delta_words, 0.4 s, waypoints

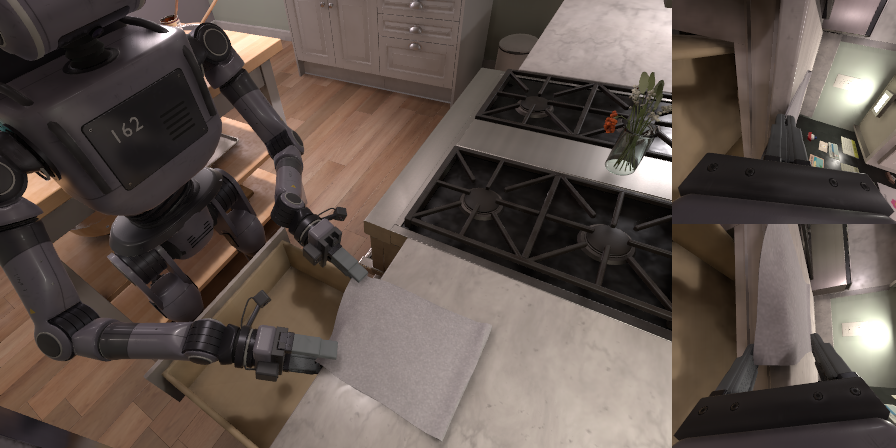R -97 628 252, 96 27 -9, 27 -96 -3, 72. L -34 616 411, 69 26 -68, 20 -96 -17, 2. Camera 1537, -10 74 66, 99 13 0

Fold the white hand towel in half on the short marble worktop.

R left 8 up 10 away 4 L right 0 tipaway 0 close 1
